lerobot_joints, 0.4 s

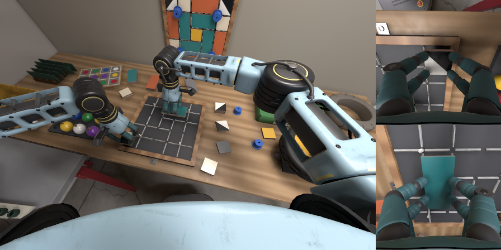R joints 87 2 -94 67 -91 85 80, 502 47 67, 0 0 -100, -97 25 0, 32, tips 19 -24 130, 19 24 130, -19 24 131, -19 -24 131. L joints 87 68 -96 130 84 -84 -43, 368 229 65, -1 -1 -100, 25 97 -1, 32, tips 19 24 130, 19 -24 131, -19 -24 131, -19 24 130. Torso joints 693. Base. Head -2 58. Camera 123 0 528, 53 -2 -85, -4 -100 0
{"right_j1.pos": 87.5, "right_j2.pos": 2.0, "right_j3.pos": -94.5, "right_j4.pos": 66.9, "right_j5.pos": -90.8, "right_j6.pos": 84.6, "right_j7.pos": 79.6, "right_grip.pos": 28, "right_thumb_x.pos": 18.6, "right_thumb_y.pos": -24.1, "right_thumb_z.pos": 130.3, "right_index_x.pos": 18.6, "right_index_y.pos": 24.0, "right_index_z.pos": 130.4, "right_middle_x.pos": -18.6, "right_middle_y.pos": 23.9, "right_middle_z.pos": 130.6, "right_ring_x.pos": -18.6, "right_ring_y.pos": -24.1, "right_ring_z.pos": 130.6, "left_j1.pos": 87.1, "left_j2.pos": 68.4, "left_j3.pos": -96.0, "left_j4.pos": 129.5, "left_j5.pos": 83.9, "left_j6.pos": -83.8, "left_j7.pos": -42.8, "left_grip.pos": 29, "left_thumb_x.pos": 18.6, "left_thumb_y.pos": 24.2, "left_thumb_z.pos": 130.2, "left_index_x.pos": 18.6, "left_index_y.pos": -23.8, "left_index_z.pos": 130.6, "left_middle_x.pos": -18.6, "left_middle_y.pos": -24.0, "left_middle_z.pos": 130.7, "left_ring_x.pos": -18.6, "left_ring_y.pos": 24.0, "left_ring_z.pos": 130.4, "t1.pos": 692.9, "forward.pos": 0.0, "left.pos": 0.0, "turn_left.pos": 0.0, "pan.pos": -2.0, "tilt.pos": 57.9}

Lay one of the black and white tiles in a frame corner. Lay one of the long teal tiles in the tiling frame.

{"right_j1.pos": 86.9, "right_j2.pos": 2.4, "right_j3.pos": -94.9, "right_j4.pos": 67.2, "right_j5.pos": -91.2, "right_j6.pos": 84.0, "right_j7.pos": 79.5, "right_grip.pos": 15, "right_thumb_x.pos": 18.6, "right_thumb_y.pos": -5.2, "right_thumb_z.pos": 123.4, "right_index_x.pos": 18.6, "right_index_y.pos": -5.1, "right_index_z.pos": 118.4, "right_middle_x.pos": -18.6, "right_middle_y.pos": -5.1, "right_middle_z.pos": 118.5, "right_ring_x.pos": -18.6, "right_ring_y.pos": 5.8, "right_ring_z.pos": 117.6, "left_j1.pos": 86.9, "left_j2.pos": 67.8, "left_j3.pos": -96.0, "left_j4.pos": 129.1, "left_j5.pos": 83.7, "left_j6.pos": -83.7, "left_j7.pos": -42.5, "left_grip.pos": 15, "left_thumb_x.pos": 18.6, "left_thumb_y.pos": 5.3, "left_thumb_z.pos": 123.2, "left_index_x.pos": 18.6, "left_index_y.pos": 6.2, "left_index_z.pos": 117.6, "left_middle_x.pos": -18.6, "left_middle_y.pos": 6.1, "left_middle_z.pos": 117.7, "left_ring_x.pos": -18.6, "left_ring_y.pos": -5.9, "left_ring_z.pos": 117.4, "t1.pos": 692.9, "forward.pos": 0.0, "left.pos": 0.0, "turn_left.pos": 0.0, "pan.pos": -2.0, "tilt.pos": 57.9}
